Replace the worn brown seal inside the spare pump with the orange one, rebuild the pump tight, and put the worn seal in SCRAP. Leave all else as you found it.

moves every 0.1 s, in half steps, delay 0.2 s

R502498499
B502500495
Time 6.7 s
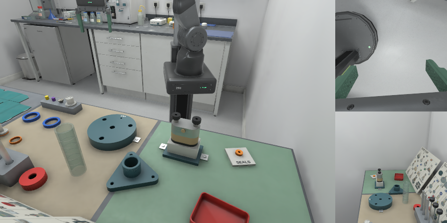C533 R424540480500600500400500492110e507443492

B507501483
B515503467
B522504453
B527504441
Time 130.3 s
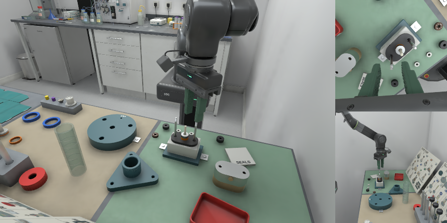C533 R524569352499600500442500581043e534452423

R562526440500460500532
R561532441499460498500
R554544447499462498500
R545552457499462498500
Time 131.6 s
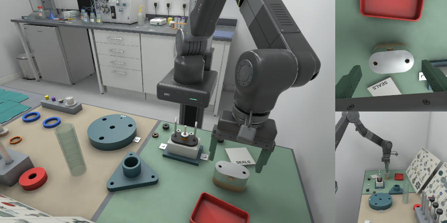C533 R544587331500600500406500533097e545469402

R498552501
R500560503
R500552503
R500540503
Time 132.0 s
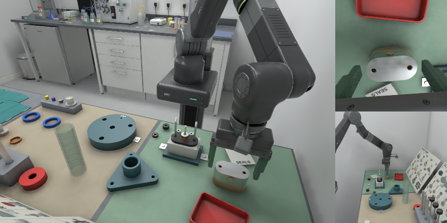C533 R544596331500600500406500534097e547474397

R498524504
R497514503
R498504501
hold
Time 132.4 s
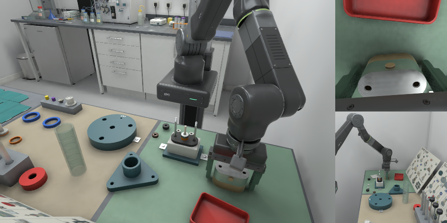C533 R544604331500600500406500534097e547477394

R500498503499500498460
R500498503500500500460
R498498501500500500460
hold
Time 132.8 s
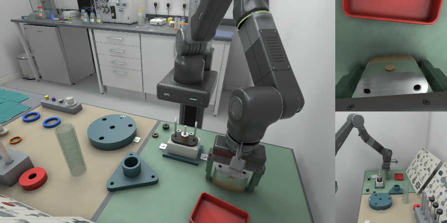C533 R544604331500600500406500534097e547477394

hold
R500498503500500500460
R500498503500500500490
R500498503500500500490
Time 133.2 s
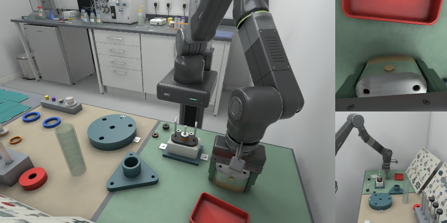C533 R544604331500600500406500533082e547478394

R498498504500500500490
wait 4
R500480503
R500460503
R500444500
R497434503
R492422509
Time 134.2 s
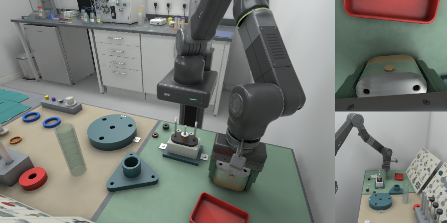C533 R544600331500600500406500534082e547474397

R481412518
R466414534
R452422548
R441434560
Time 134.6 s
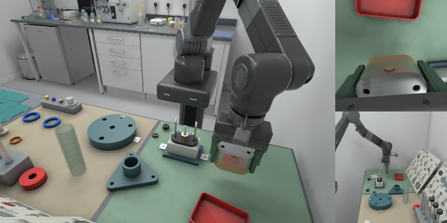C533 R542584334500600500406500533082e543464407

R436444564
R433452566
R432458568
R439470561
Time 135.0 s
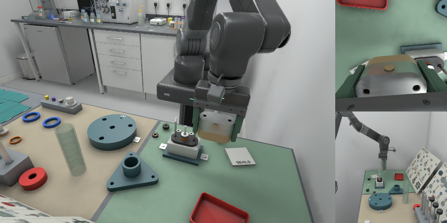C533 R529571346500600500406500533082e535454420

R450486550
R470508530
R487522513
R498516504
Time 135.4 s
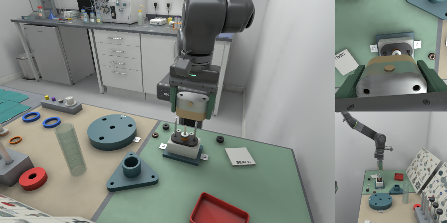C533 R517567358500600500406500534082e531450428

R501502502
hold
R500494503
hold
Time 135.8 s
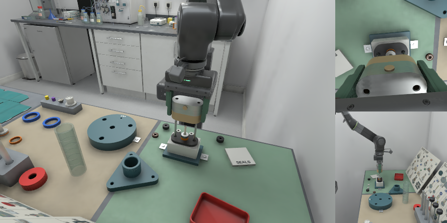C533 R517571358500600500406500534082e531451426

R500500503
R500506503
R500510503
R498512501
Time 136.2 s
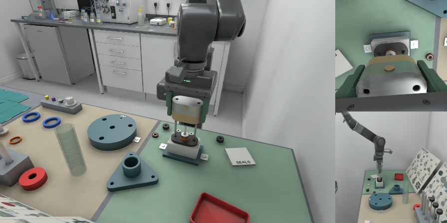C533 R516572359500600500406500534082e531451425

R500518503
R500524503
R501526502
R500524503
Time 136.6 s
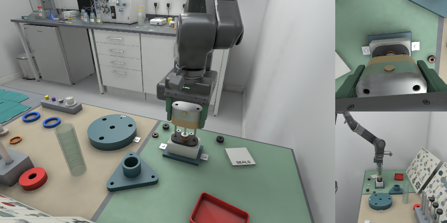C533 R516578359500600500406500534082e531453422

R500524503
R500526503
R500526503
R500524503
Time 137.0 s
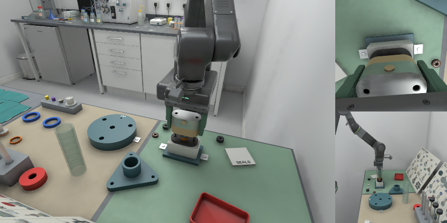C533 R516584358500600500406500534082e531456417

R500516503
R498508501
hold
R500496503
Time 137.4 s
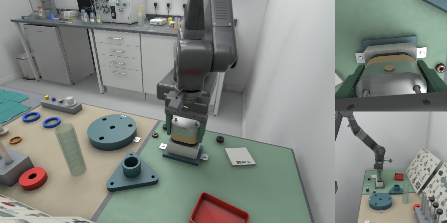C533 R516590359500600500406500534082e531458414

hold
hold
R500500503500500500515
hold
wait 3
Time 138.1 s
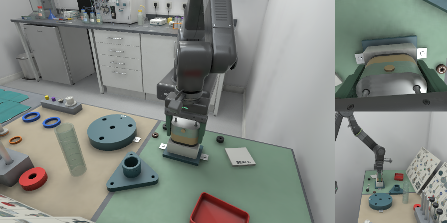C533 R516590359500600500406500534090e531458413

hold
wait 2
R501470502
R501440502
R500414503
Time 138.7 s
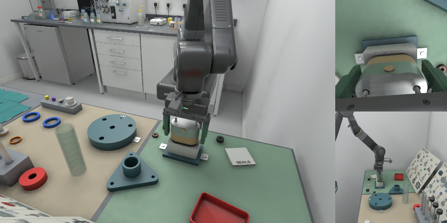C533 R516589359500600500406500534097e531457415

R498408504500500500460
R498428510500500500460
R497462521500500500460
R496504545
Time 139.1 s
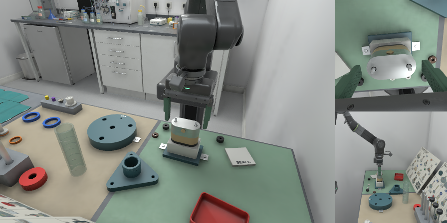C533 R516572359500600500406500534097e531450427

R493538566
R492562577500500500460
R492572577500500500470
R492582569
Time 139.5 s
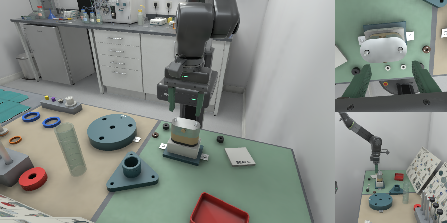C533 R515575369500600500406500534047e530449430

R495584556
R497572537
R499554517
R500528506
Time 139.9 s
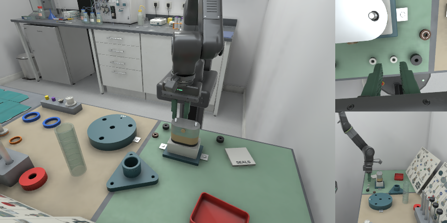C533 R514592383500600500406500534027e530453422

R500508503
hold
hold
R500518503
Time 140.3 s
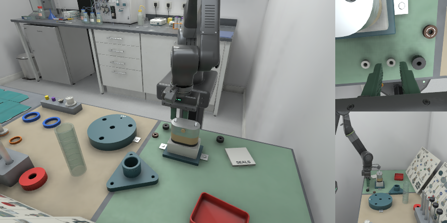C533 R514598384500600500406500534027e530455418

R500536503
R500534500
R500518500
R500508503
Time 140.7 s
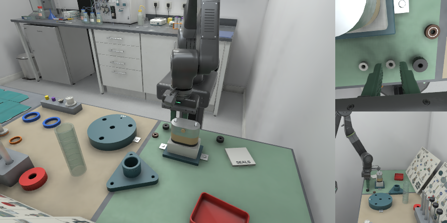C533 R514603384500600500406500534027e530458413

R500502503
hold
R500498500500500500473
hold
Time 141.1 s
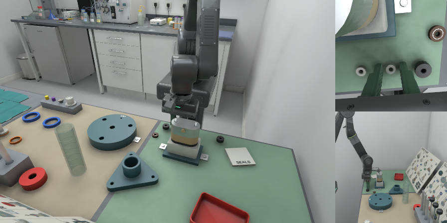C533 R514605384500600500406500534027e530459412

hold
hold
hold
hold
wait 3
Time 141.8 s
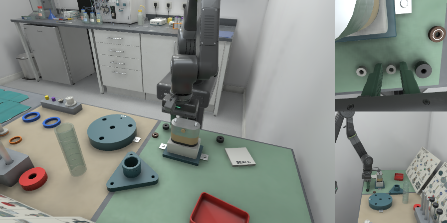C533 R514605384500600500406500534023e530459412

hold
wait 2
R500472503
R500442500
R498414491
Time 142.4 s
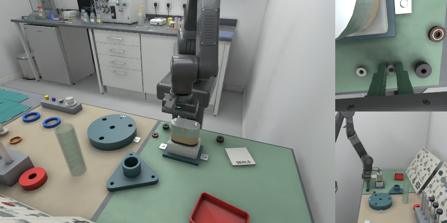C533 R514603384500600500406500534015e530458414

R494402477
R490402456
R488412439
R487426425500500500500
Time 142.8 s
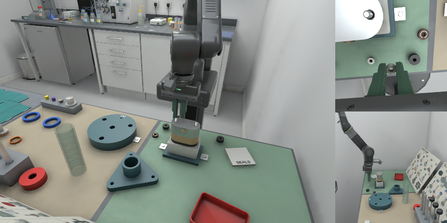C533 R513583379500600500406500534015e529449429

R485442423
R490472441
R493496464
R496504483
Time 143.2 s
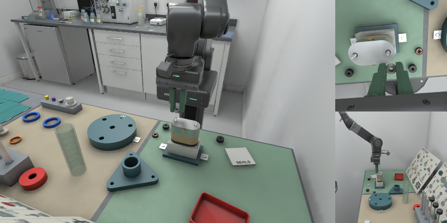C533 R510571363500600500406500534015e528449429

hold
hold
hold
hold
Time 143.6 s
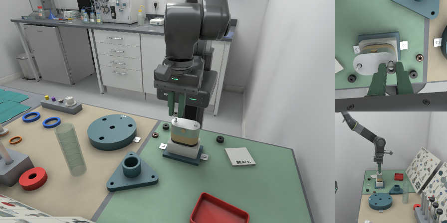C533 R510571361500600500406500533015e528450427

R501506502
R501512502
R500516503
R500516503
R500514503
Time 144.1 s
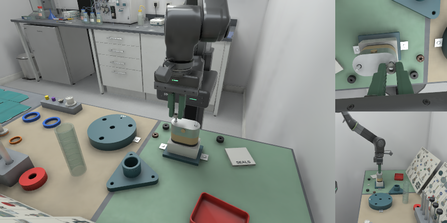C533 R510573361500600500406500533015e528451425

R500512503
R500508503
hold
hold
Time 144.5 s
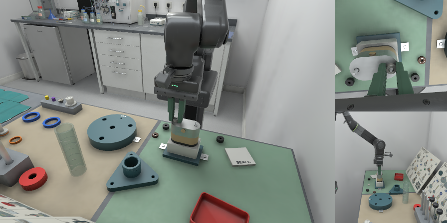C533 R510576361500600500406500533015e528452423

R500500503500500500512
hold
hold
hold
hold
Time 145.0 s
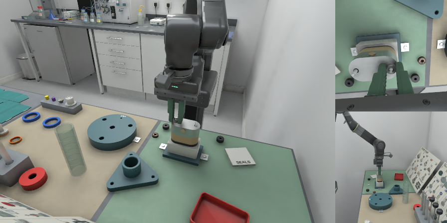C533 R510577361500600500406500533027e528452423

R500498500
hold
hold
hold
R500478503
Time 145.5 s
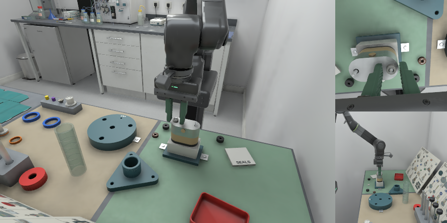C533 R510577361500600500406500533027e528452423

R502462506
R511470517
R523492530
R537518547
R546538558
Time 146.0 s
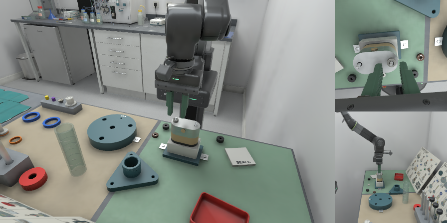C533 R511572363500600500406500533027e529449429

R547554560
R543564555
R533574543
R522578529
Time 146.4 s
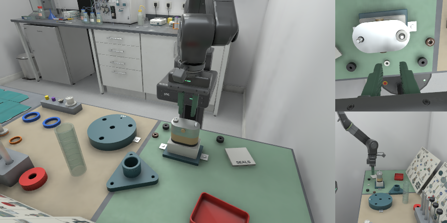C533 R521581375500600500406500534027e534449429

R510566515
R504546507
R501522504
R500506503
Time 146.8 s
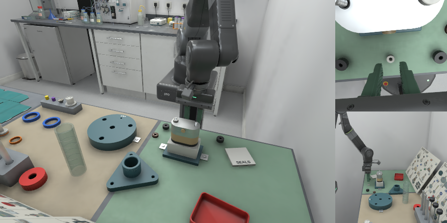C533 R525596380500600500406500534027e537455419

hold
hold
R500518500
R501536502
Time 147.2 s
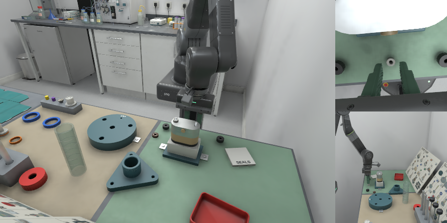C533 R525598380500600500406500534027e537456418

R500534503
R498520501
hold
hold
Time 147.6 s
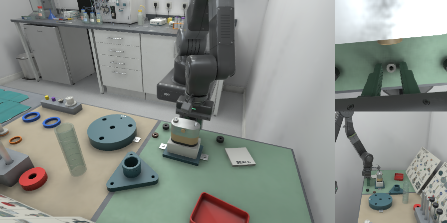C533 R525604380500600500406500534027e538460412

R500498503500500500473
hold
hold
hold
hold
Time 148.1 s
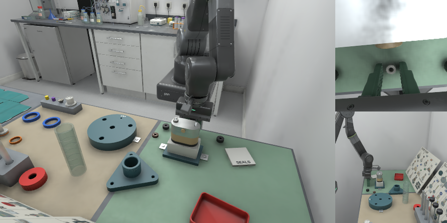C533 R525605380500600500406500534015e538460411

hold
R501472502500492500500
R500442500500484500500
R498414488499482498500
R498402476500482500500
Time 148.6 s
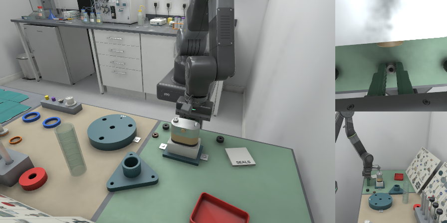C533 R525601380500600500405500530015e537456417

R497402456500482500500
R495412439500482500500
R494428424500482500500
R494444421500480500500
